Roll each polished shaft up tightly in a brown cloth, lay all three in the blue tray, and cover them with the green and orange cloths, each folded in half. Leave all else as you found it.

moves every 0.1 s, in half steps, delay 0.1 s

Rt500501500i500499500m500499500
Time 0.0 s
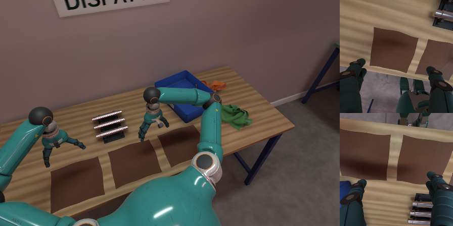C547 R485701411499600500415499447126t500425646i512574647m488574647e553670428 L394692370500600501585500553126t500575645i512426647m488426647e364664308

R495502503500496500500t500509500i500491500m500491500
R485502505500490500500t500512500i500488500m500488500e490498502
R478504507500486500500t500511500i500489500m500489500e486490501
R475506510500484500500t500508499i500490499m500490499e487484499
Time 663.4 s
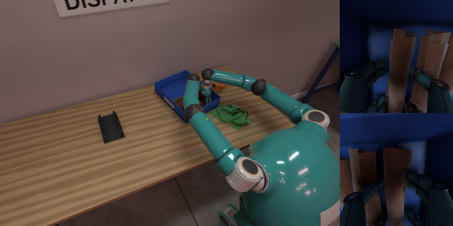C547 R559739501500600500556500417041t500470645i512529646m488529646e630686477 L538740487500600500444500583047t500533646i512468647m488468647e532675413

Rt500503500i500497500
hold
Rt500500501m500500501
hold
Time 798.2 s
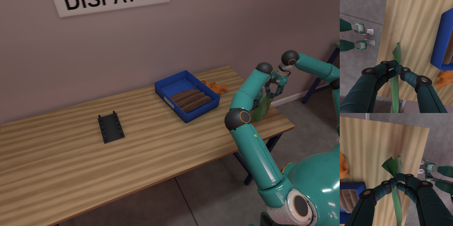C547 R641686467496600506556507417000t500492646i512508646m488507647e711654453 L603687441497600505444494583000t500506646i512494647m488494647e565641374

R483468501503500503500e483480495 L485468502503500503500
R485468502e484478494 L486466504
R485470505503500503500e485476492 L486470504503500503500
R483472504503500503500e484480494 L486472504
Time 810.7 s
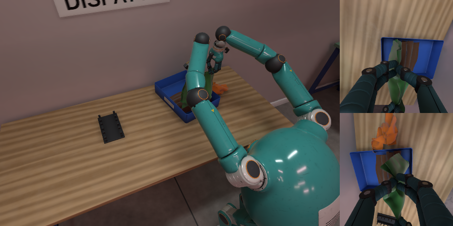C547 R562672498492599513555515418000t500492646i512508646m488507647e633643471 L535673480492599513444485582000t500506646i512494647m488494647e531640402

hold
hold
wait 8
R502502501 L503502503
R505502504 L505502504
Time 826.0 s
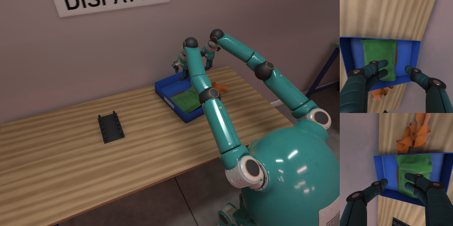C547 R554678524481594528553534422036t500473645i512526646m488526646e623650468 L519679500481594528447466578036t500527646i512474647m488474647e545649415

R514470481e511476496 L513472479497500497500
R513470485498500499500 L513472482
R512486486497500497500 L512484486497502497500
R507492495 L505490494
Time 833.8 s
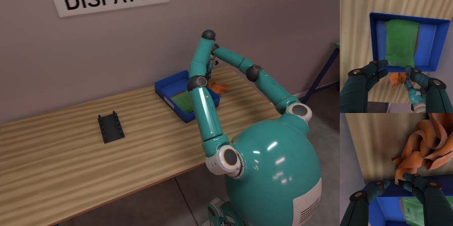C547 R562723551483598509543516411027t500478646i512521647m488522647e623673492 L548681502493599510444488582036t500527646i512474647m488474647e533644427

R500504500497500500500
hold
hold
R500502500
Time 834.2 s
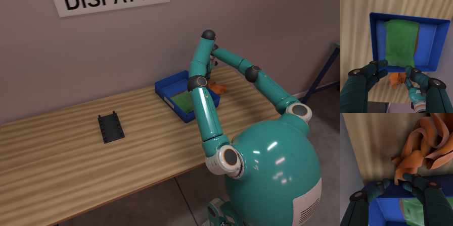C547 R561724551482598508543515411027t500478646i512521647m488522647e621674491 L548681502493599510444488582036t500527646i512474647m488474647e533644427

R499508502
R497514503
R496520502
R494524500
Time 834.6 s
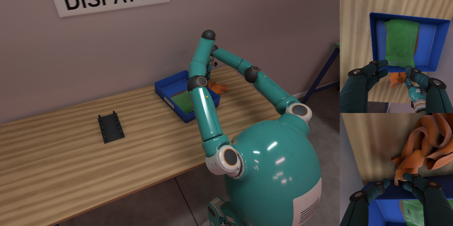C547 R561726552482598508543515411027t500478646i512521647m488522647e620675491 L548681502493599510444488582036t500527646i512474647m488474647e533644427

R493524502
R495522503
R495522503
R496518502
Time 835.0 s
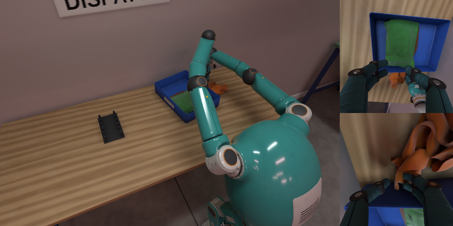C547 R560731552482598508543515411027t500478646i512521647m488522647e618677490 L548681502493599510444488582036t500527646i512474647m488474647e533644427

R499510502
R499504502
hold
hold
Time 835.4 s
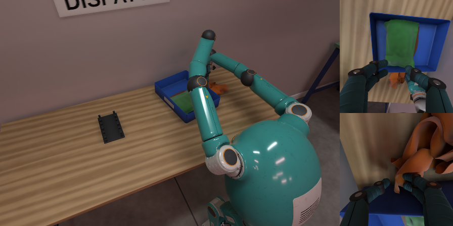C547 R559733552483598508543515411027t500478646i512521647m488522647e615679489 L548680502493599510444488582036t500527646i512474647m488474647e533644427

R500500500
hold
Rt500504500i500495500m500495500
Rt500505500
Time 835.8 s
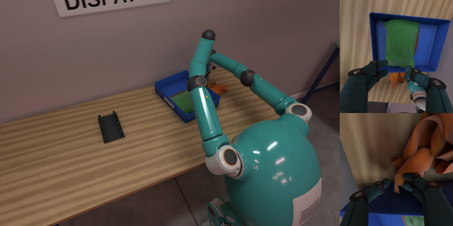C547 R559733552482598508543515411027t500478646i512521647m488522647e615679488 L548681502493599510444488582036t500527646i512474647m488474647e533644427

Rt500505500i500494500m500494500
Rt500505500i500494500m500494500
Rt500505500i500494500m500494500
Rt500505500i500494500m500494500
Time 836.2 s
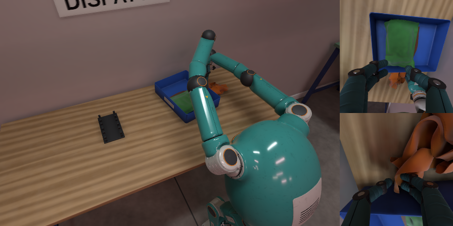C547 R559733552482598508543515411014t500484646i512515647m488515647e615679488 L548681502493599510444488582036t500527646i512474647m488474647e533644427

Rt500505500i500494500m500494500
Rt500505500i500494500m500494500
Rt500505500i500494500m500494500
Rt500505500i500494500m500494500
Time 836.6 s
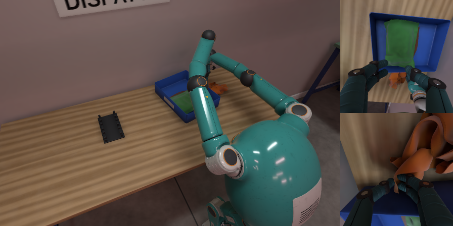C547 R559733552482598508543515411001t500490646i512508647m488508647e615679488 L548681502493599510444488582036t500527646i512474647m488474647e533644427

Rt500506499i500493499m500494499
Rt500507499i500493499m500493499
Rt500505498i500495498m500495498
Rt500511495i500491496m500491496
Rt500516492i500486493m500487493
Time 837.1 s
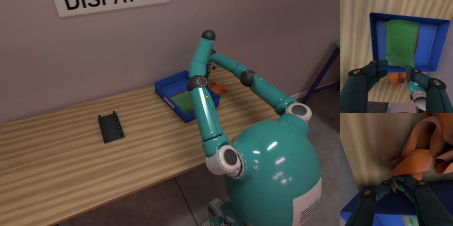C547 R559733552482598508543515411000t500491647i512506648m488505648e615679488 L548681502493599510444488582036t500527646i512474647m488474647e533644427

Rt500517492i500486493m500486494
hold
hold
R504502501500500500500
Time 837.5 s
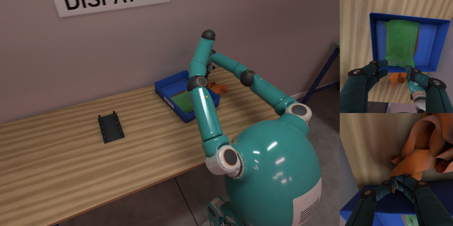C547 R559733552483598508543515411000t500493646i512503647m488504648e615679488 L548680502493599510444488582036t500527646i512474647m488474647e533644426

hold
hold
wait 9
R503496503
R503492503
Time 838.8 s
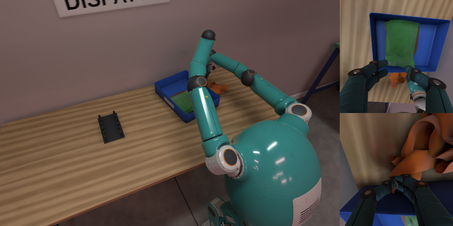C547 R559734552482598508543515411000t500493646i512503647m488504648e616679489 L548681502493599510444488582036t500527646i512474647m488474647e533644427

R502488501503500500500
R502486501
R502484501502500501500
R502482501
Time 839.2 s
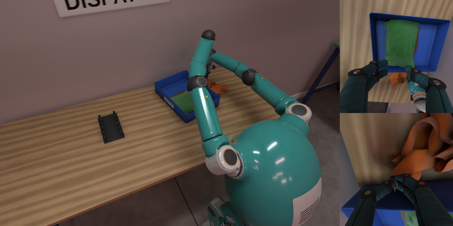C547 R559731552482598509544516411000t500493646i512503647m488504648e618678490 L548681502493599510444488582036t500527646i512474647m488474647e533644427

R502480501502502501500
R500478500503502503500
R500476500e522480506
R502474501503500503500m500486493e516480506
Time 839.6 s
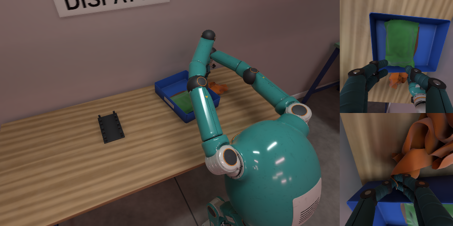C547 R558728551481598510543517411000t500493646i512503647m488505649e620676491 L548681502494599510444488582036t500527646i512474647m488474647e533644426

R500472500503500503500e516482503
R498468499505502504500e517482505
R497474495
R495480496503500503500
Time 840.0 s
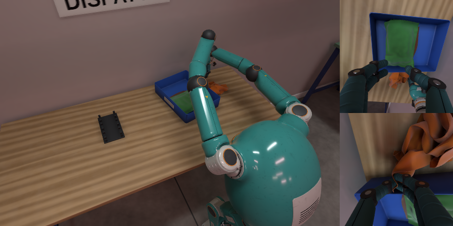C547 R558722551480597513542521412000t500493646i512503647m488504648e623672492 L548680502493599510444488582036t500527646i512474647m488474647e534644426

R494482498503500503500
R493478496503500503500
R494480495503500503500
R495482496
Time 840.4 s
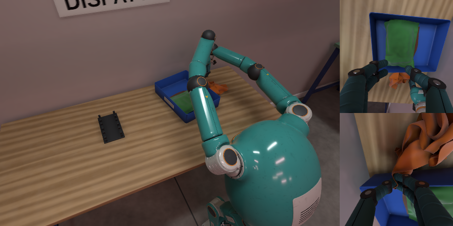C547 R556718550478596515542523412000t500494646i512503647m488504648e625670492 L548681502493599510444488582036t500527646i512474647m488474647e533644427

R497482497503500503500
R495480496
R497480495
R495488493502500501500
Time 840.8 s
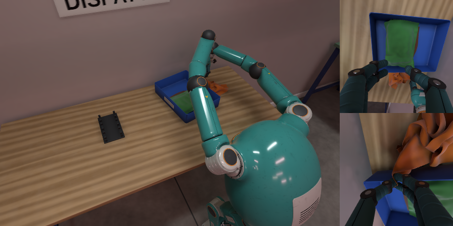C547 R555714549477596517542526413000t500494646i512503647m488504648e626668492 L548680502493599510444488582036t500527646i512474647m488474647e533644427

R495492496
R498492499502500501500
R498496499
hold
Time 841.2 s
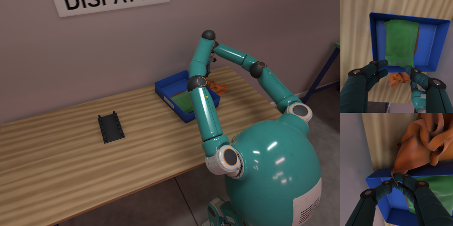C547 R555713549476595518541527413000t500494646i512503647m488504648e627667493 L548681502493599510444488582036t500527646i512474647m488474647e533644427

hold
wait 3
R500496500 L503500497
R498492499502502501500 L502500494
R497486497 L505500488
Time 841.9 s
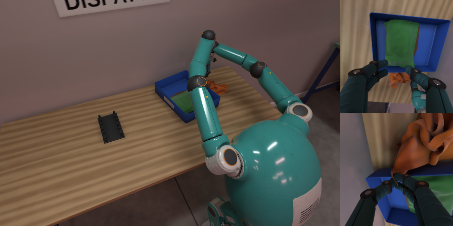C547 R555712549476595518541527413000t500494646i512503647m488504648e627667493 L548681501493599510444488582036t500527646i512474647m488474647e533644426

R498484499502500501500 L509502484
R498480499503500503500 L512502481
R498480499 L511502478
R500478497504500501500 L515502474
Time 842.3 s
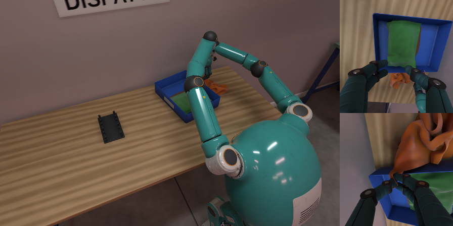C547 R554709548475595520540529413000t500494646i512503647m488504648e628666493 L550681498493599510444488582036t500527646i512474647m488474647e529643424

R498478496504500501500 L515502471498500499500
R500476497503500503500 L516502469
R501476498503500503500 L518502468
R504476498503500503500 L518502468
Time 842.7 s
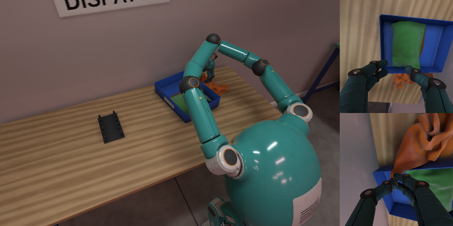C547 R554703548473594523540532414000t500494646i512503647m488504648e630663493 L554682491494599510444489582036t500527646i512474647m488474647e523641421

R504476498503500503500 L518504468
R504476498503502503500 L518504468498500499500
R507478498503502503500 L516502469
R508480497504500501500 L515502474
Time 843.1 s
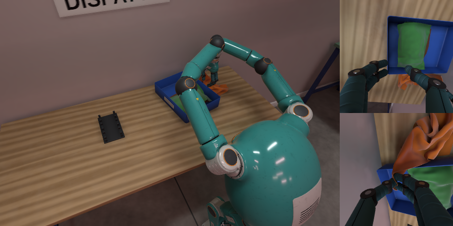C547 R555698547472593525538535414000t500494646i512503647m488504648e633661493 L558682484494599509444489582036t500527646i512474647m488474647e519639418

R508480499504500501500e517484499 L514502475
R508482499503500503500 L511502478497500500500
R507484498 L510502482
R506490500502500501500 L508502488
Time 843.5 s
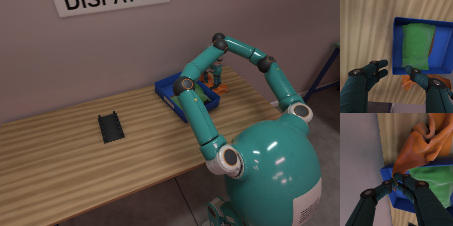C547 R557694547470591528538538416000t500494646i512503647m488504648e636658493 L560683479494599508444490582036t500527646i512474647m488474647e518639416

R506492500502500501500 L504502493
R503494500
hold
L500500500
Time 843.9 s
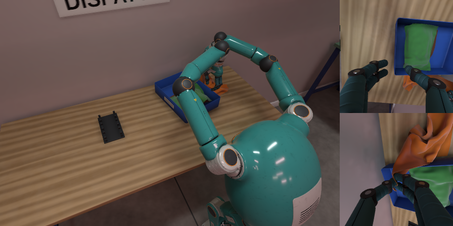C547 R558692547470591528538539416000t500494646i512503647m488504648e637658493 L561683478494600508444490582036t500527646i512474647m488474647e517638416

hold
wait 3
R506498500
R511492502502500501500 L501500498
R517488502 L503502497
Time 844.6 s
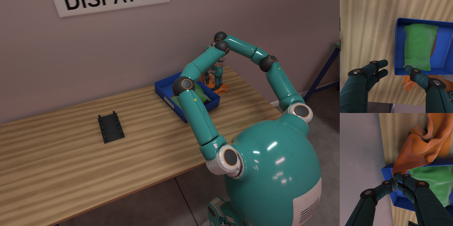C547 R558692547470591528538539416000t500494646i512503647m488504648e639657493 L561683478494600508444490582036t500527646i512474647m488474647e517638416

R520488502503500500500 L502502494
R520486502503500500500 L502504494
R523484504 L504504493498500499500
R526482501502500501500 L502506491
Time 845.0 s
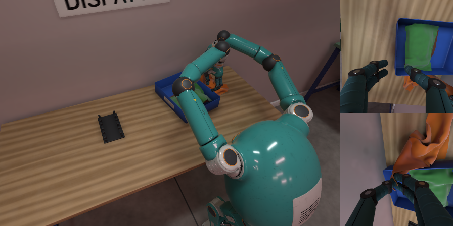C547 R562689548469590530537541417000t500494646i512503647m488504648e643656494 L562684477494600508444490583036t500527646i512474647m488474647e517638416

R528480501 L504506490
R530478500503500500500 L506506490
R533476499504500501500 L506506490498500499500
R534476498 L506506487
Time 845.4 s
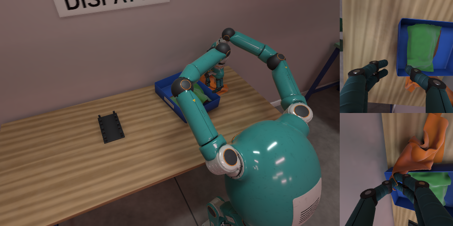C547 R569685548469590532537542417000t500494646i512503647m488504648e650655494 L563685474495600507444491583036t500527646i512474647m488474647e516639415

R532474497503500500500 L506506487
R532474494503500500500 L506506487
R535474494503502500500 L505506486498500499500
R536472492503502500500e538484491 L506506487
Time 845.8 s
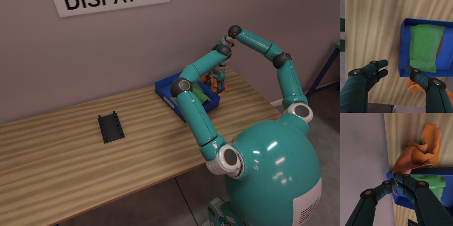C547 R575680547468589534537545418000t500494646i512503647m488504648e655653494 L564686472495600507444492583036t500527646i512474647m488474647e515639415

R538470491503500500500 L506508487498500499500
R542468489503500500500 L506508487498500499500
R542468486 L506506487
R542468486503500500500 L505506488498500499500
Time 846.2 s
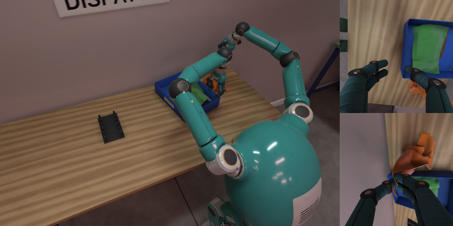C547 R584673545469588537536547419000t500494646i512503647m488504648e663650492 L565688469496600506444493583036t500527646i512474647m488474647e514639414

R540468485503500500500 L505506488
R540468482503500500500 L505506488
R540466479503500500500 L505506491
R537466476503500500500 L505506491
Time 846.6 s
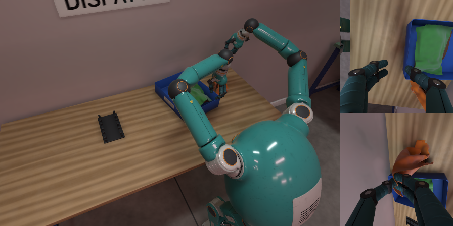C547 R594665541468587539536549421000t500494646i512503647m488504648e673648489 L567689466497600505444494583036t500527646i512474647m488474647e513639413

R534466477503500500500 L504504493498500499500
R529468473503500500500 L501504493
R525468471503500500500 L501504493
R524468470503500500500
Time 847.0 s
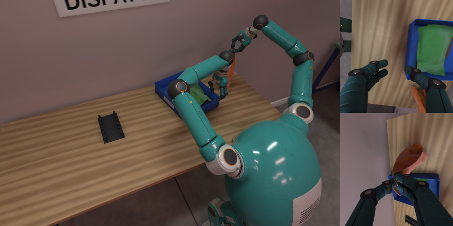C547 R601658535468585541536551422000t500494646i512503647m488504648e679646486 L567690464498600505444495583036t500527646i512474647m488474647e512640413

R522468469e522486484 L501500498
R522468469503500500500
R522470469503500500500
R522472469503500500500
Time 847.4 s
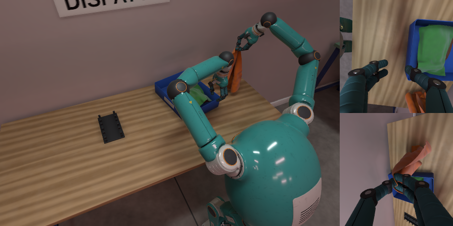C547 R606651529468584543536553423000t500494646i512503647m488504648e683644483 L568690464498600505444495583036t500527646i512474647m488474647e512640413

R521472470
R519474472503500500500
R519472472
R519474472503500500500
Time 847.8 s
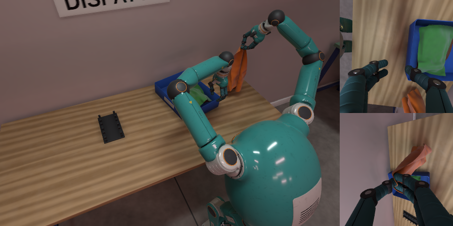C547 R610646523468584545536554424000t500494646i512503647m488504648e686643482 L568690464498600505444495583036t500527646i512474647m488474647e512640413

R517476472
R515478474502502501500
R516480476
R514480478503500500500
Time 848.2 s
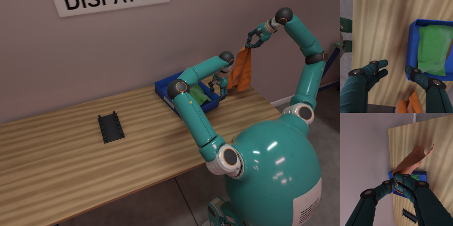C547 R614641517468583546535556425000t500494646i512503647m488504648e688641480 L568690464498600505444495583036t500527646i512474647m488474647e512640413

R513482479
R512484481
R510486482
R510488485
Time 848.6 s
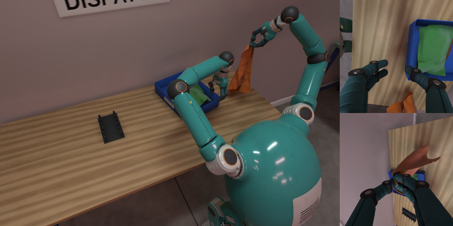C547 R617637512468582547535557426000t500494646i512503647m488503648e689640478 L568690464498600505444495583036t500527646i512474647m488474647e512640413

R506490490503500500500
R502494494
R500498497500500500500
R500500500
